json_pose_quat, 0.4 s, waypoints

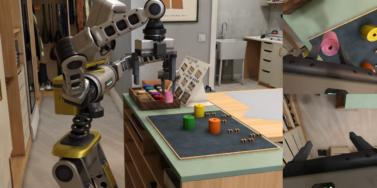R 378 -413 391, 0 0 -100, 81 59 0, 110. L 333 418 146, 0 -1 -100, 97 -24 1, 50. Base. Camera 532 -1431 602, -18 95 -24, 98 19 -1
{"right": {"position": [0.378, -0.413, 0.391], "rotation": [0.000, -0.454, -0.891, -0.001], "gripper": 0.110}, "left": {"position": [0.333, 0.418, 0.146], "rotation": [0.005, 0.787, 0.617, -0.001], "gripper": 0.050}, "base": [0.000, 0.000, 0.000]}

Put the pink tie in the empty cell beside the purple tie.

{"left": {"position": [0.268, 0.495, 0.146], "rotation": [0.001, 0.787, 0.617, -0.002], "gripper": 0.047}}
